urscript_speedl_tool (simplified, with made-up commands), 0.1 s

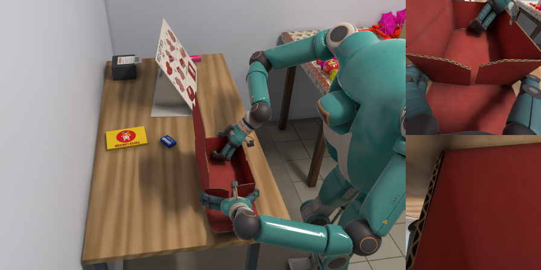R 39 904 1027, -66 75 -5, 11 3 -99, 17, tips 0 -23 129, 12 12 128, -12 10 129. L 79 889 818, -13 45 88, 99 0 15, 126, tips 0 87 137, 12 -87 137, -12 -86 139. Base. Camera 915, 0 62 78, 100 0 0

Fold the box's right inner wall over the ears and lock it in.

right: speedl(in_tool([-0.032, -0.004, -0.032, -0.07, 0.01, 0.04]), a=5)
right: rq_move(221)
right: set_thumb([0.000, 0.000, 0.000])
right: set_index([0.000, 0.000, 0.000])
right: set_middle([0.000, 0.000, 0.000])
left: speedl(in_tool([0.000, 0.000, 0.000, 0.00, 0.00, 0.00]), a=5)
left: rq_move(0)
left: set_thumb([0.000, 0.036, -0.016])
left: set_index([0.000, -0.032, -0.016])
left: set_middle([0.000, -0.016, -0.007])
set_base([0.000, 0.000, 0.00])
